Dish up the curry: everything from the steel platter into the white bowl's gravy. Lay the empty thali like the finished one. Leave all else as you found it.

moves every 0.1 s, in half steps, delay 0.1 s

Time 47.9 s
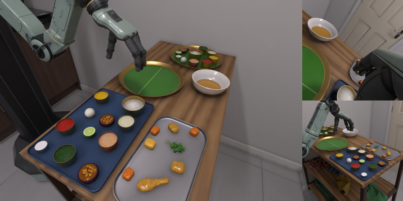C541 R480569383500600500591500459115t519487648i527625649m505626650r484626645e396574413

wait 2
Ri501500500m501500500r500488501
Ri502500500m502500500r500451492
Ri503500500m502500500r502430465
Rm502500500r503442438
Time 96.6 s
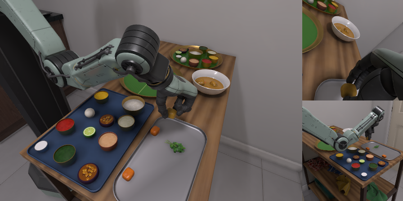C541 R522591342499600500587501548026t520535648i531580650m508579650r487550571e433571366

R571500574500506498500t500506499r500501499
R570500576500506498500
R570500576500506498500r500500499
R569500574500506498500
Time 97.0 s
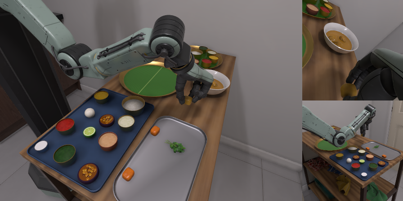C541 R538591359499600500590501544025t520535648i531580650m508579650r487551570e441568374

R569498574500506498500
R569500574500506498500
R571500574500506498500
R571500574500506498500
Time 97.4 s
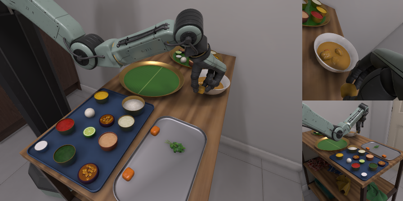C541 R553591376499600499592501540025t520535649i531580650m508579650r487551569e450563382

R569500572500506498500
R565502569
R553504558500502498500
R537506540
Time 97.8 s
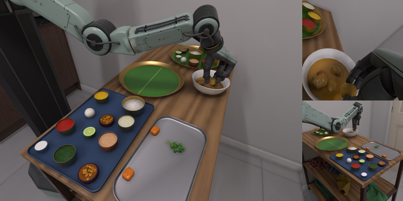C541 R568591391499600500593501537025t520535649i531580650m508579650r487551569e459553391

R523506521
hold
R500500500
hold
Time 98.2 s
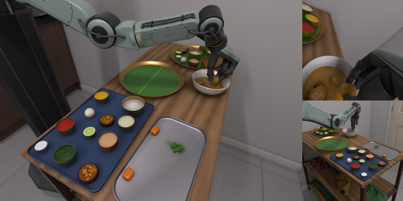C541 R572592396499600499593501537025t520535649i531580650m508579650r487551569e463548394

hold
R502514498502500498500
R502530498
R500538498
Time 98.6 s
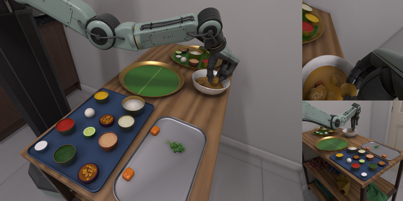C541 R572595396500600500593500537025t520535649i531580650m508579650r487551569e462549393

R500536498
R500532500
R500524500
R500512500
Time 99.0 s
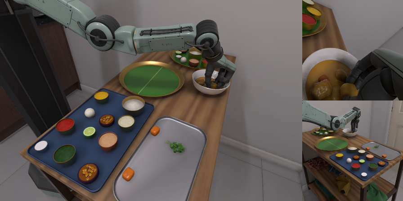C541 R573602396500600500593500537025t520535649i531580650m508579650r487551569e461550393

hold
hold
Rt501502500i500498500m500498500
Rt500499500i500499500m500499500
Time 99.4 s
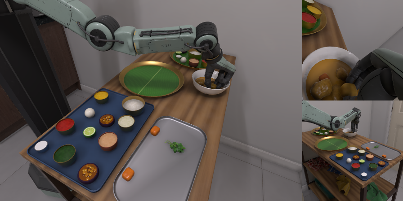C541 R573603395500600500593499537025t519535648i531580650m508579650r487551569e461550393

Ri500501500m500501500
hold
Rt500499500i500502500m500502500
Ri500502500m500502500
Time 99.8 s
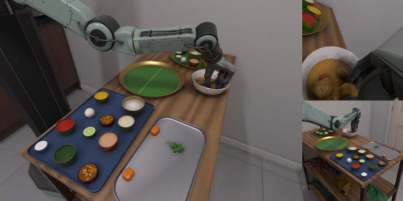C541 R573603395500600500593500537028t519534649i531581650m508580650r487551569e461551393

Rt500495500i500505500m500505500r500500501
Rt500491500i500508500m500508500r500499505
Rm500506500r500499506
Ri500506500m500502500r500499506
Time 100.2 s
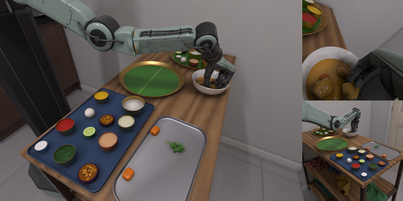C541 R572603395501600500593499537041t519527649i531585650m509587650r487550573e461551393

Rr500499505
Ri500504500r500499504
Ri499500500
Ri500498500
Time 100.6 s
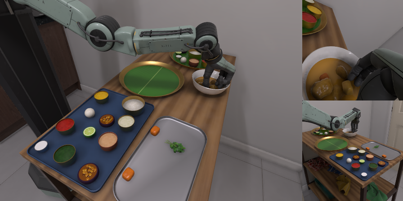C541 R573603396500600500593500537046t519524649i531591650m509588650r487549579e461551393

R500488500
R500470500
R496456497
R490450487
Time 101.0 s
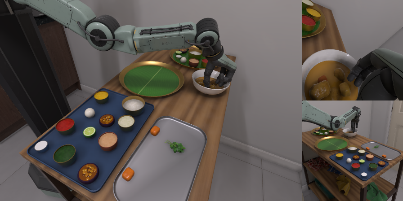C541 R573599396501600500593499537045t519524649i531588650m509588650r487548579e461550393

R474456469
R455470447
R441486431500496500500
R434494421498492498500
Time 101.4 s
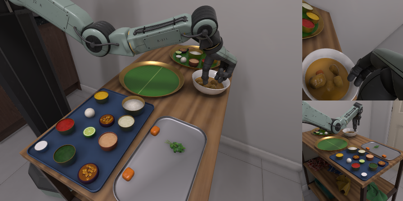C541 R565591387501600500593499537045t519524649i531588650m509588650r487549579e458554390

R432500418496490498500
R430502420496488498500
R432502420496488500500
R432502418496488500500
